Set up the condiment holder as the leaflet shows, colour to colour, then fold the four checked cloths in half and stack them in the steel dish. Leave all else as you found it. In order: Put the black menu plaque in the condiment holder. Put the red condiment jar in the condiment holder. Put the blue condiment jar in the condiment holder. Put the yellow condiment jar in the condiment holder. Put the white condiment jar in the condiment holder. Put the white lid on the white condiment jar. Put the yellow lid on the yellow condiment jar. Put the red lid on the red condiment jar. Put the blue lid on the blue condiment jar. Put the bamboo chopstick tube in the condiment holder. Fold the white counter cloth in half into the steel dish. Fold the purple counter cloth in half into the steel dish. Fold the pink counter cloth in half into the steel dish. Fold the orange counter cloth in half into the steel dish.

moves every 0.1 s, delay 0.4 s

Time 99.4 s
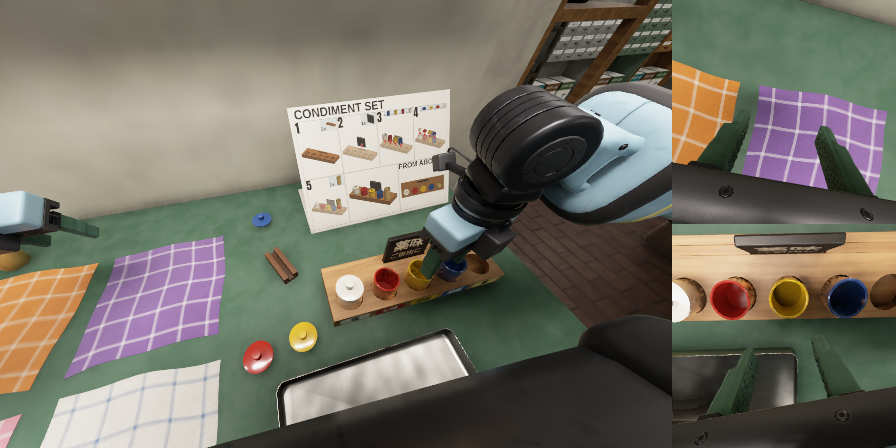C548 R541578303501600501588499547052e617542299 L378577319487589544596500529063e359540224 E488548

R457501487500494501500 L452499505500488500500
R457502487499494500500 L452500505500488501500
R457502487500494500496 L451499505501488501504
R460506487500494501500 L451498505501489501500
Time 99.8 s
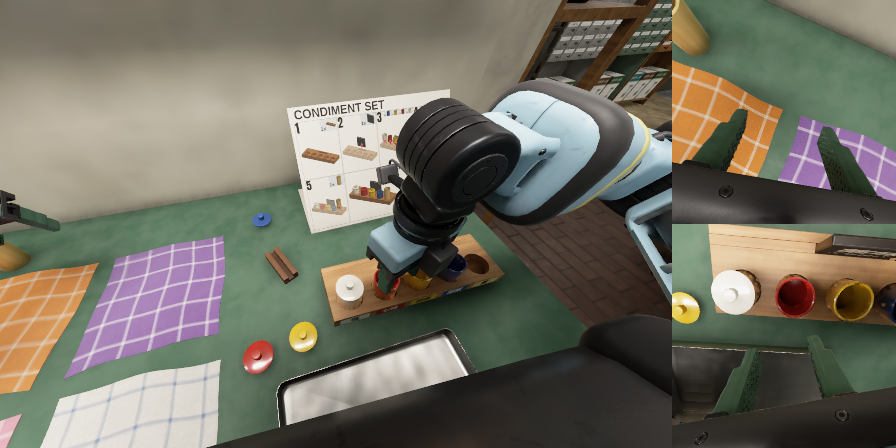C548 R522579297500600500584500555045e598539311 L356577321479589541589500545068e359540223 E488548

R464510488500494501500 L451498505501489500500
R472515491 L452498505500488500500
R479519494500499500497 L455500505500489501500
R483524496 L467503504501492501500
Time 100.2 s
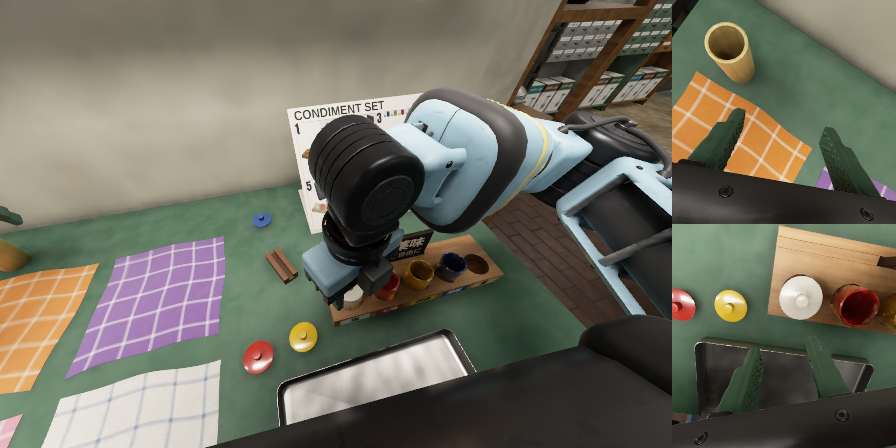C548 R504580292501600500578499562041e577539317 L335577323472589537580500560072e359540226 E488548

R485527496 L481507502501495501503
R486528495500500501500 L492506501
R487527496
R490522497
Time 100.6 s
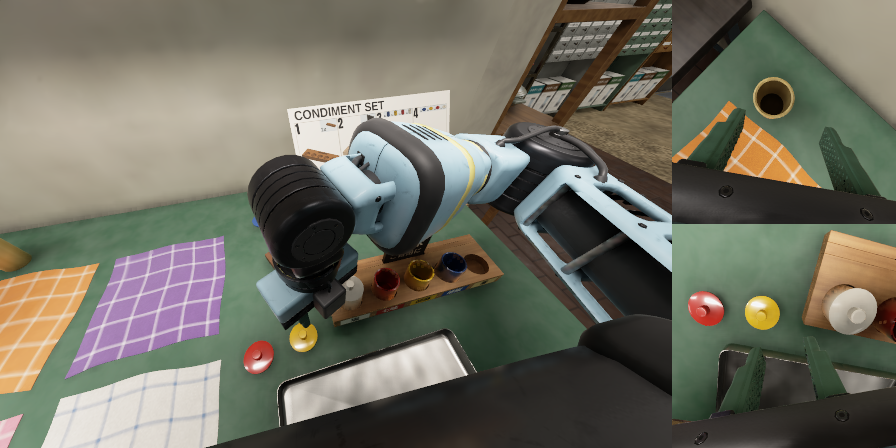C548 R492587289501600500576499565038e563542318 L316577325467589532569500572072e362540236 E488548

R493516498500500500497e493507499
R496509498500500500497e497501500 Le499497499
hold
hold
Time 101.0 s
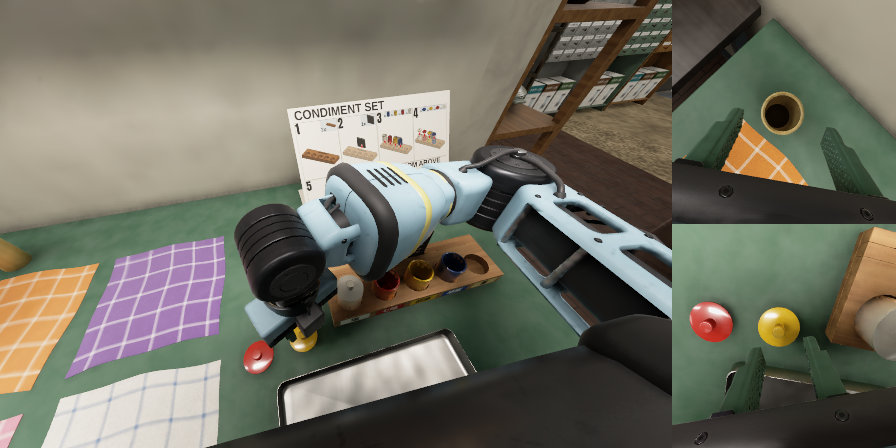C548 R486599287500600500576500565038e557549317 L312579326465588532567500574075e363541239 E488548

hold
hold
hold
R500503501
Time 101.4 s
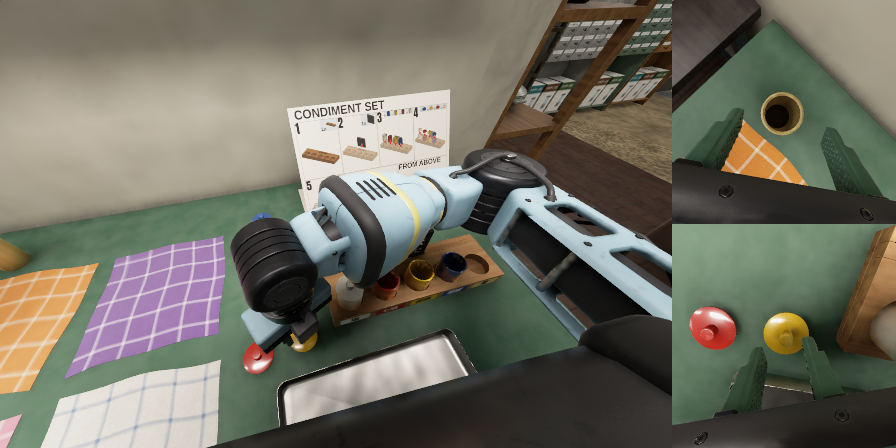C548 R485602286500600500576500565035e554550317 L312578326465588532567500574075e363540238 E488548

R501506501
R501510501
R501512501
R500514501
R500514501500500500497
R500511500
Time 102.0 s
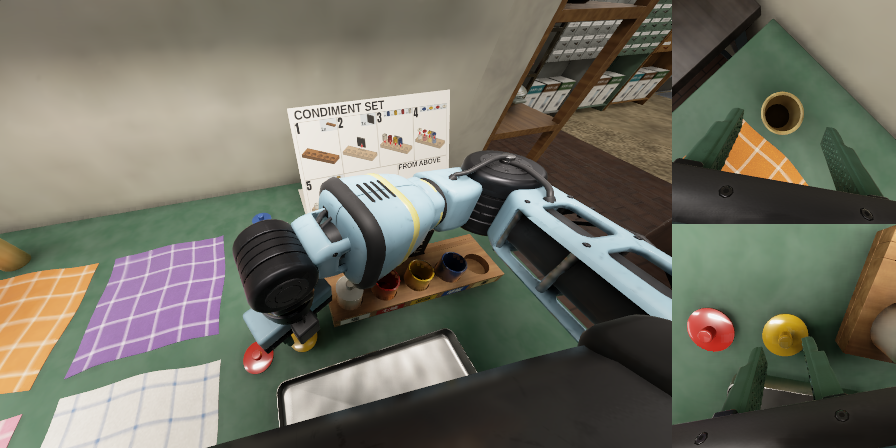C548 R485603287500600500576500565035e555551317 L312579326465588532567500574075e363540238 E488548

R500507500
R500504500
hold
hold
